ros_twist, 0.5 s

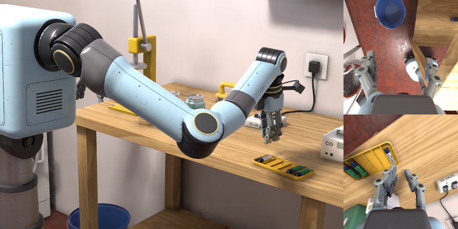R 485 -510 67, 22 8 -97, 42 89 17, 20. L 614 356 -28, 0 0 -100, 0 -100 0, 104. Camera -864 -1248 595, 74 60 -30, 63 -77 2

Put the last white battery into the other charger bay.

right_twist: {linear: {x: -0.044, y: -0.025, z: -0.036}, angular: {x: -0.04, y: 0.12, z: 0.42}}
right_gripper: {position: 0.020}
left_twist: {linear: {x: 0.000, y: 0.000, z: 0.000}, angular: {x: 0.00, y: 0.00, z: 0.00}}
left_gripper: {position: 0.104}
